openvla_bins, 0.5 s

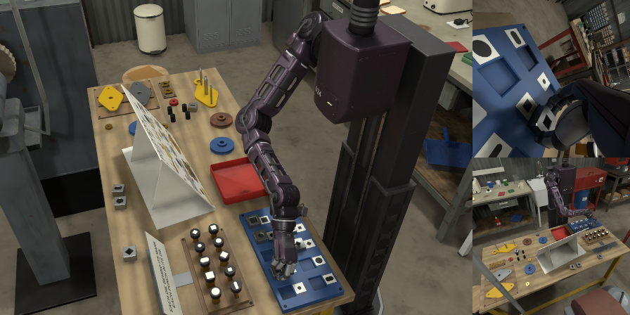R 115 301 1175, -31 79 52, 32 61 -73, 31, tips 12 14 104, 20 58 105, 6 58 106, -9 36 47, -18 36 43. Base. Camera 1843, 1 -76 -65

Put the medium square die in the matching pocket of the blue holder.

125 107 121 128 128 128 159 127 117 129 128 140 128 128 141 128 128 127 130 129 126 131 128 128 128
